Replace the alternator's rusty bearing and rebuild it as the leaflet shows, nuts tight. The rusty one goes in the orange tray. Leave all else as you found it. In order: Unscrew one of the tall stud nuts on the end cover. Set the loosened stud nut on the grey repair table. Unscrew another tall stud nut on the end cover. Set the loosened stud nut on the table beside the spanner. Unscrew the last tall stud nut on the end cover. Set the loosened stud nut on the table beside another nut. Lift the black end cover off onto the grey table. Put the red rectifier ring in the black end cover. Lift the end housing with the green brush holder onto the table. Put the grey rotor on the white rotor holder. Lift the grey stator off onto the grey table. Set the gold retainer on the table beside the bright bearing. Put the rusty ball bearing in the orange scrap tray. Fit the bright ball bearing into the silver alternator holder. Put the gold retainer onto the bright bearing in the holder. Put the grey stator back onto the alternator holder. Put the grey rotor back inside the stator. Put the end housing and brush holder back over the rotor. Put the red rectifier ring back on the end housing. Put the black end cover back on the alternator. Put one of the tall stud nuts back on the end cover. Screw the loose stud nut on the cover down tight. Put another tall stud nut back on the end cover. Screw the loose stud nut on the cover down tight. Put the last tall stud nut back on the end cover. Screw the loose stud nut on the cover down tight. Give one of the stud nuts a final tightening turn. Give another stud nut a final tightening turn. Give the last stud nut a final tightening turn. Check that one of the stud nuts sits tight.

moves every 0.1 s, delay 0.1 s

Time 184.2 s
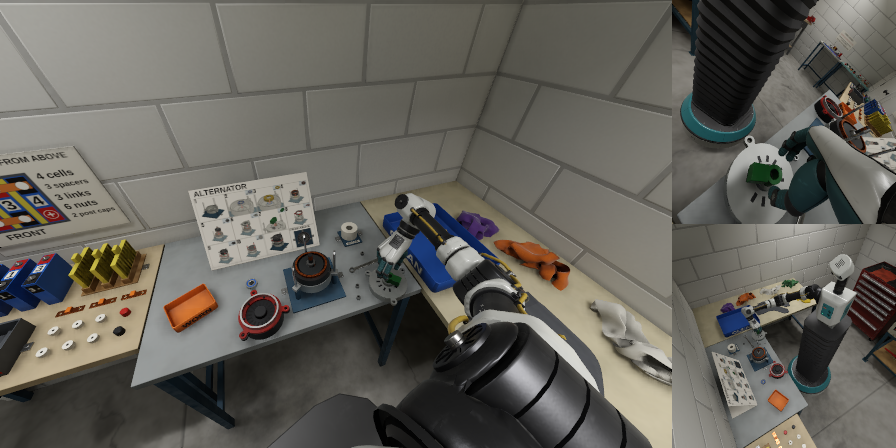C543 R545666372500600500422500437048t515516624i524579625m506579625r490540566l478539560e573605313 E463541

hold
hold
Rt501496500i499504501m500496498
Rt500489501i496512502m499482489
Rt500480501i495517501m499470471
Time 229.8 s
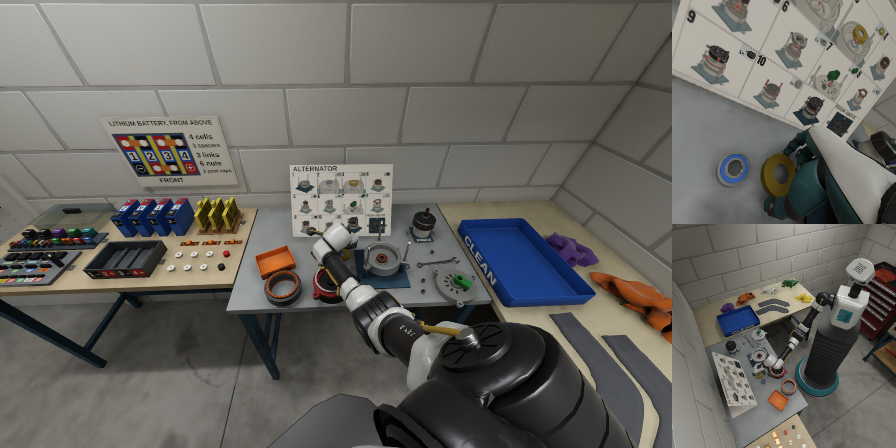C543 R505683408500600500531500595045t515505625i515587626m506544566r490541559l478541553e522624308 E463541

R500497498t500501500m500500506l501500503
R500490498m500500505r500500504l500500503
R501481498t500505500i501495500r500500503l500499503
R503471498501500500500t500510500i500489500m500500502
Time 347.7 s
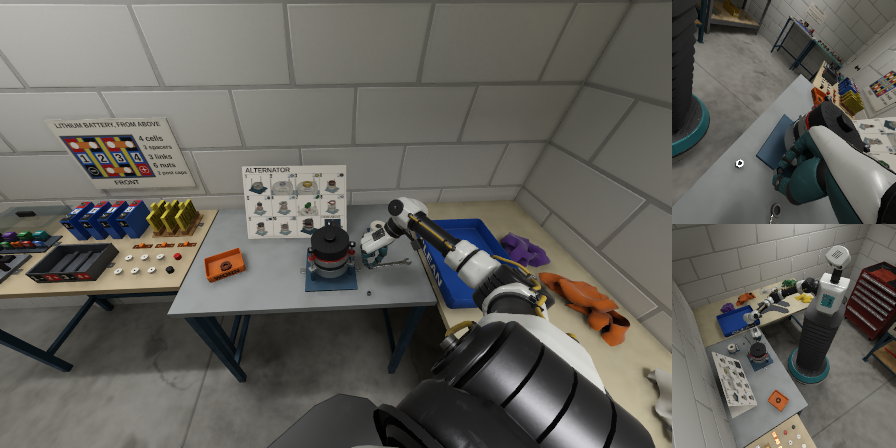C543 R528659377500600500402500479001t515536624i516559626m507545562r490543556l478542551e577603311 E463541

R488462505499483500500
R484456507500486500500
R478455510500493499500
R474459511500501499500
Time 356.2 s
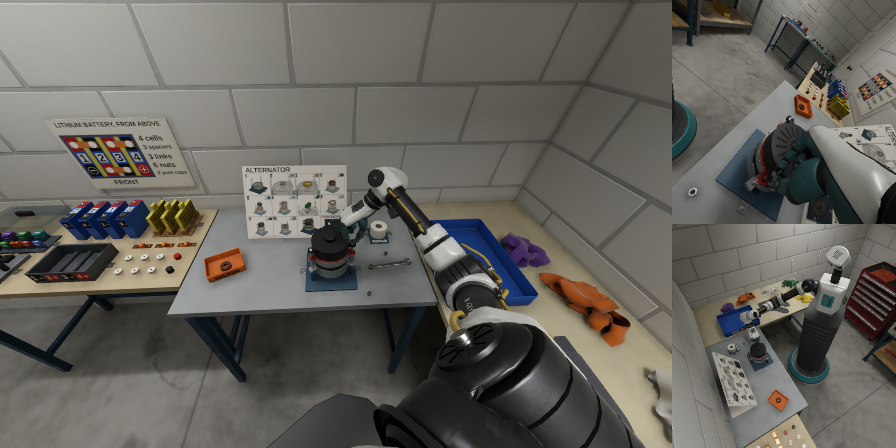C543 R512641384501600499400501503001t515535624i516558625m506544572r490540564l479539558e569605315 E463541

R500498498500546500500i502488496m500500497r500500497l501501497
R499498499501546501500m500500497r500500497
R498498499501547500500m500500497l501501498
R499498499501549500500t503513496m500500497r500501497l500500498
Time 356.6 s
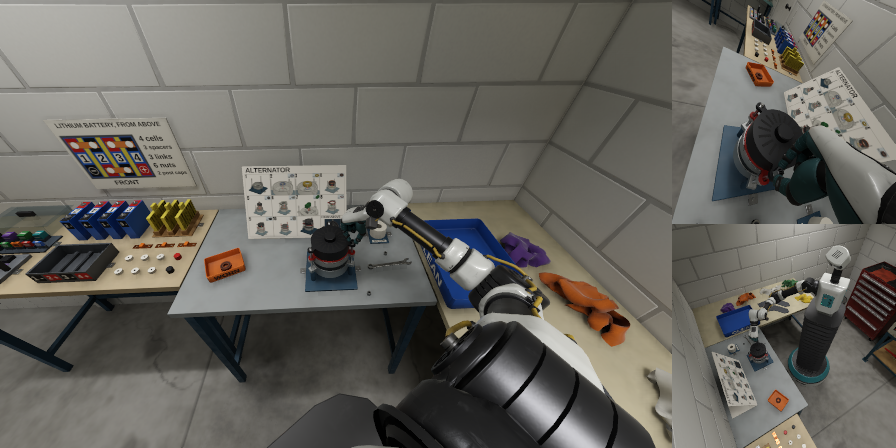C543 R512641384501600499422501562001t514535624i516558625m506544569r490540561l479540555e579606307 E463541

R499498499500551500500
R499498499501554500500m500500497r500501497l500500498
R499498499501556499500
R499498499500558499500m500500497r500501498l500501498
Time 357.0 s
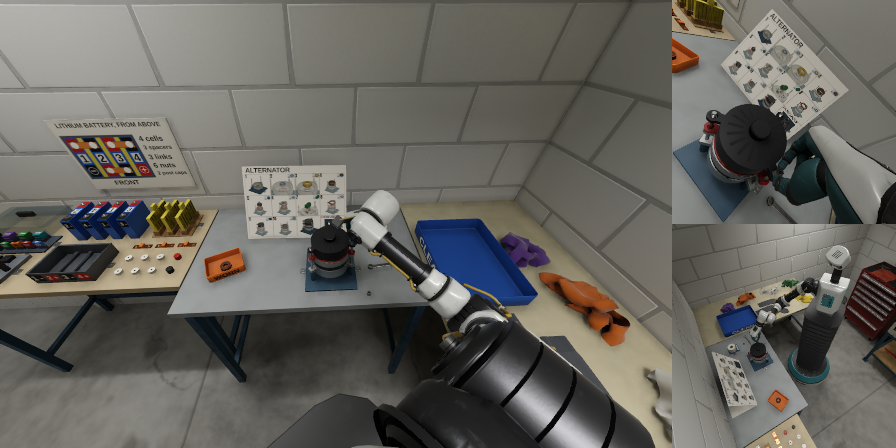C543 R513641384500600500484500599001t515535624i516558625m506544566r490541558l479540553e562623300 E463541

R499498499499559499500i502489496
R498498499500531499500t501507498i501495498m500500499
R498498500500487498500t500500499i500501500m500500501r500499501l500499501
R500498500500454499500t501497500i499502500m500500502
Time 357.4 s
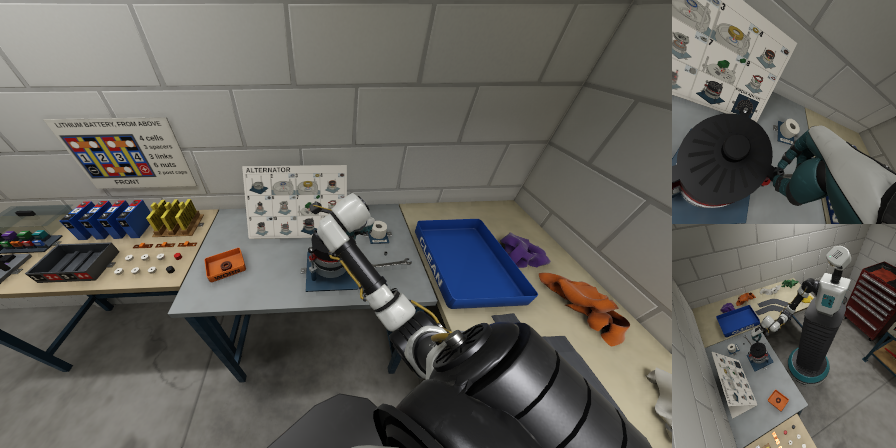C543 R513641385500600500522500598003t514533624i516558625m506544564r490542557l478541552e547629299 E463541

R501498499499443500500i499503500
R500498498499443500500
R498498498499445500500i500501500
R497498498500447501500m500500501r500500501l501500501
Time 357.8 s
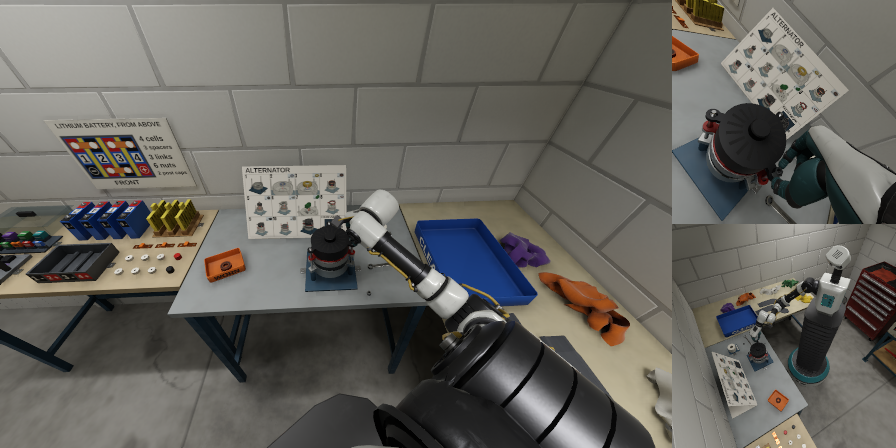C543 R512641385501600500448501585006t515532624i516561625m506544566r490541558l478540552e573613304 E463541

R497498499500451501500t500499500
R498498500499454501500
R499498500499454501500i500501500m500500502r500500502l500500502
R499498500500453501500m500499505l500498503
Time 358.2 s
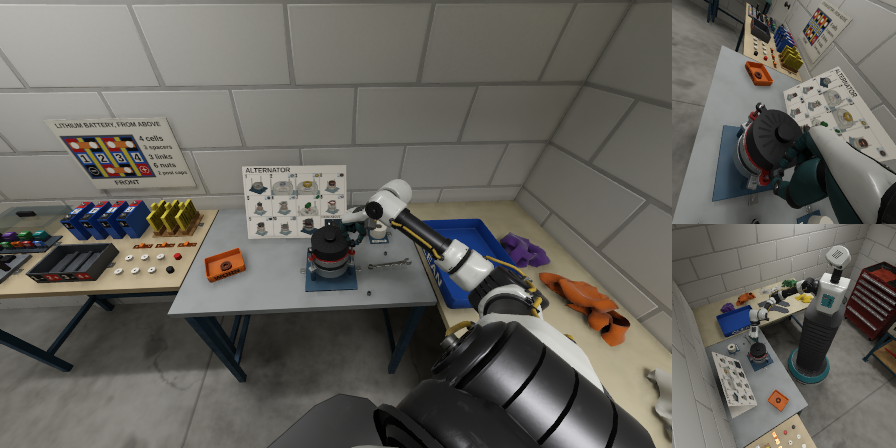C543 R512641384501600499407501536007t515531624i516561625m506544567r490541559l479540554e576604311 E463541

R499498499500453501500r500500502
R498498499500458500500m500499504r500500502l501499503
R498498498500467500500i499501500m500500502r500500502
R498498498500480500500m500500502r500500502
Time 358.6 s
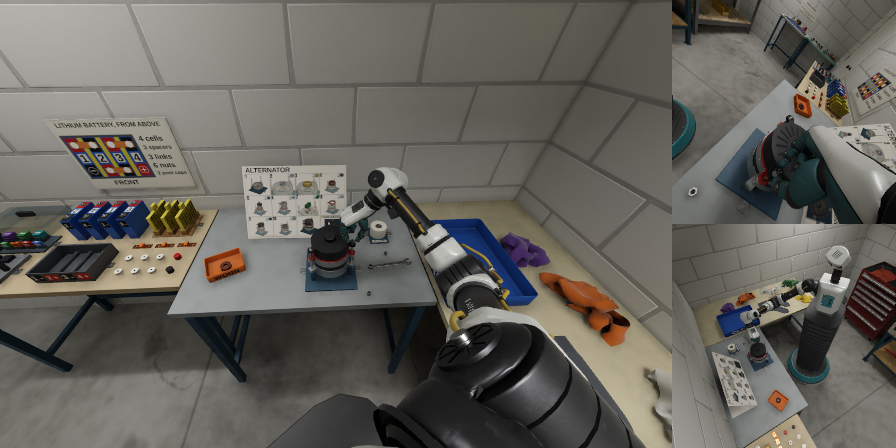C543 R512641384500600500402500479007t515531624i516562625m506543572r490541562l479538557e561606319 E463541

Rm500501502r500500502l500500501
Rr500500502l500500501
Rr500500502
Rl500501501
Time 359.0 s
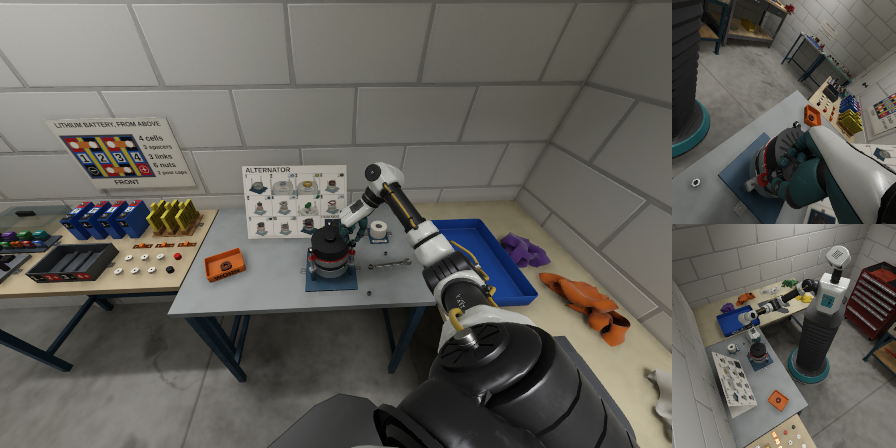C543 R512641384500600500404500472008t515531624i515563625m506544574r490541565l479538559e559606320 E463541

Rt500504500i500497500r500499502l500501501
R500498499500501500500
R500498498t500504500i500497500
R500498498500501500500t500499500i500496500
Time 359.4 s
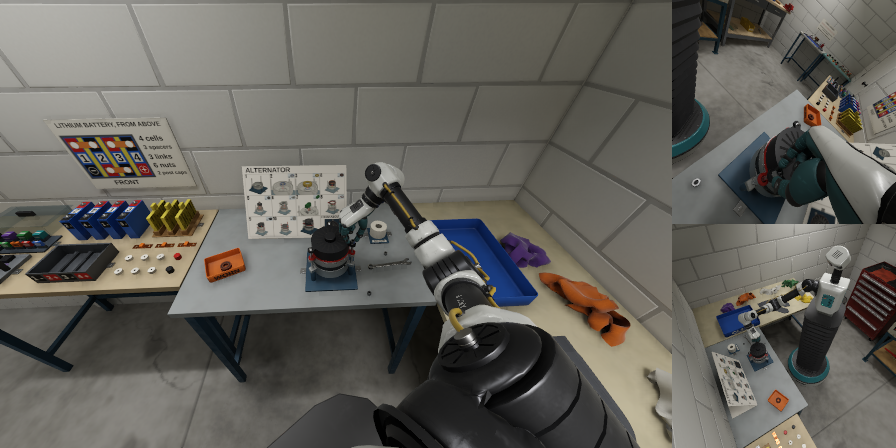C543 R512641384500600499404500473004t515533624i516561625m506544574r490540566l479539560e559606320 E463541

R500498498500508500500
R500499499500518500500i500496501
R501499499500530499500t500503499i500499499
R501499499501540499500t501509498i501493497m500500498r500501498l500500499
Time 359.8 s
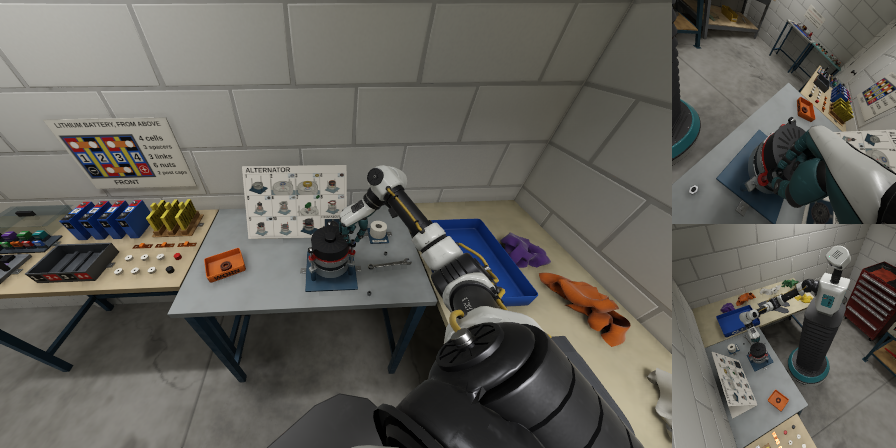C543 R512641384501600499400501496004t515532624i516559626m506544574r490540566l479539560e567606317 E463541

R501498498501545500500t501514496i502488495m500500497r500500497l501500497
R500498498501546501500t502514496i502486495m500500497
R499498498501546501500m500500497r500500497l501500497
R499498498501547500500i503485495m500500497r500500497l500500497
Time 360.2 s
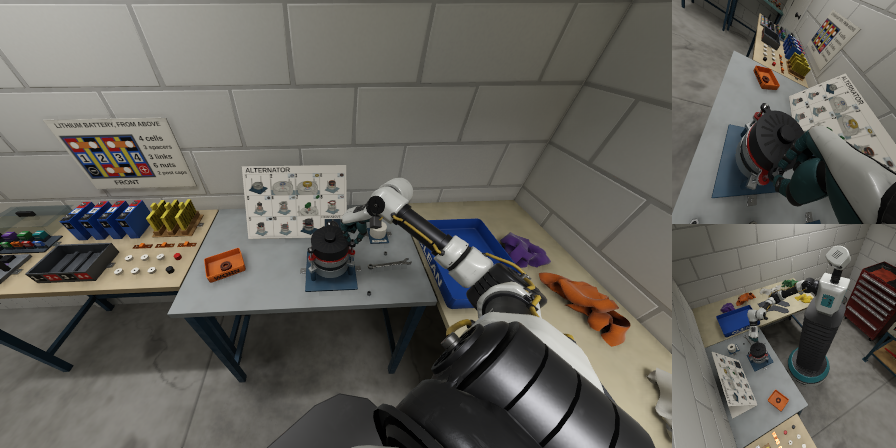C543 R512641384501600499417501555001t514535624i516559625m506544571r491540563l479539557e579604308 E463541

R499498498500549500500m500500497r500500497
R499498499500551500500m500500497r500500497l500500498
R499498499501554499500m500500497r500500497l500501498
R499498499501557499500
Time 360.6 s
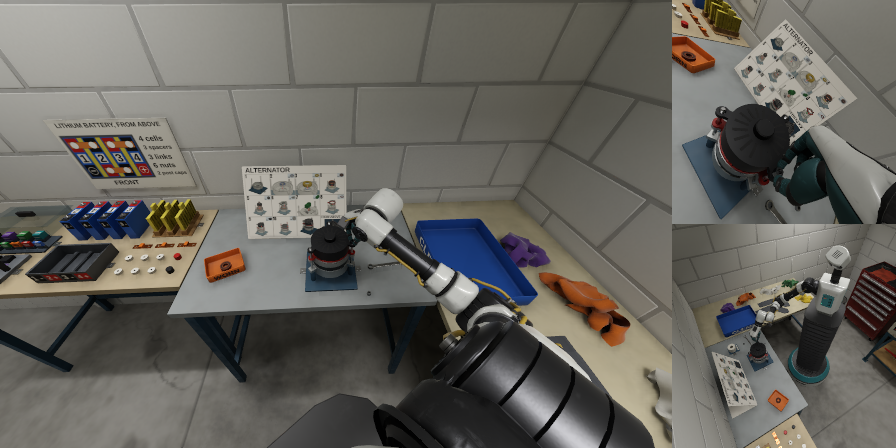C543 R513641385500600499472500596001t513535624i517558625m507544567r491540559l479539554e566620301 E463541

R499498498500559499500t504513496i501487495m500500497r499501498l500501498
R498498498500553499500t504509497i500491496
R497498498500514499500t501503499i500498499m500500501r500500501l500500501
R498498500500471499500t500499500i501502500
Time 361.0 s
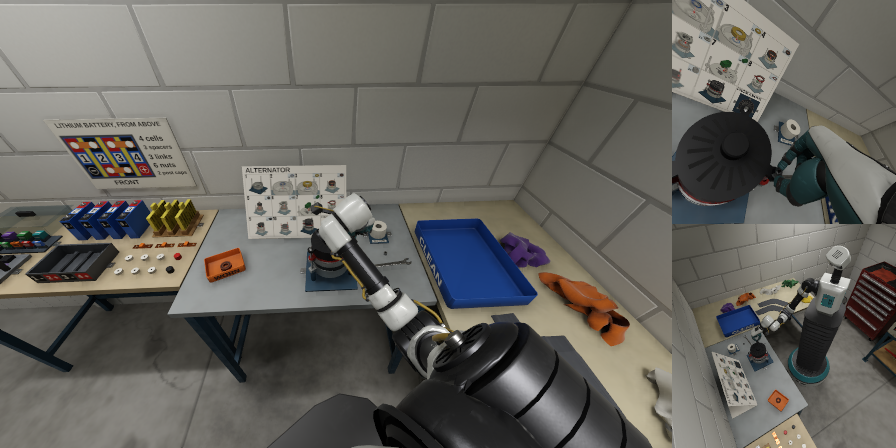C543 R513641384500600500530500595002t512534624i516558625m507544565r490540558l479540552e543630299 E463541

R500498500500447499500t501497500i501503500
R500498499500443500500
R498498498499444500500
R497498498499446501500i500502500m500500502r500500502l500500501
